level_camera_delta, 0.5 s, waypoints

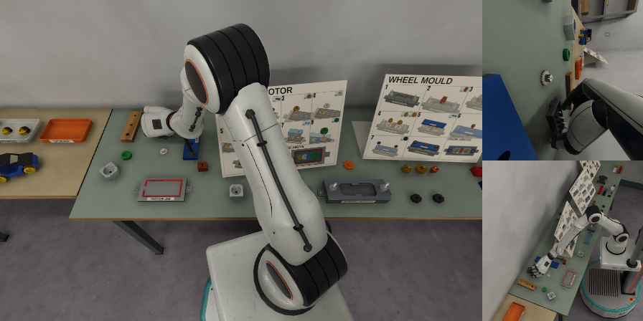R -315 726 655, -11 66 75, -99 1 -15, 42, tips 21 23 177, 21 110 179, 9 62 105, -14 57 94, -30 55 85. Camera 1523, 0 83 55, 100 0 0

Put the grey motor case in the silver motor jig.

R500501500500500500486t500509500i501491500m500500500l501500500
